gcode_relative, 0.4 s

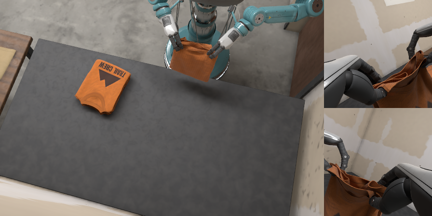R 445 -49 287, 33 50 -80, 85 20 48, 5, tips 15 37 123, 20 57 124, 4 58 124. L 446 83 287, 33 -51 -80, -85 21 -49, 4, tips 15 -38 123, 21 -57 124, 4 -58 124. Base. Camera 1116 68 1528, -29 -10 -95, -25 97 -2

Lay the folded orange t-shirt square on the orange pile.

T1 G91 G1 X0.0 Y0.0 Z0.0 A0.0 B0.0 C0.0 S0.0
T2 G91 G1 X0.0 Y0.0 Z0.0 A0.0 B0.0 C0.0 S0.0
M100 (base) 51.8 -96.4 -3.5
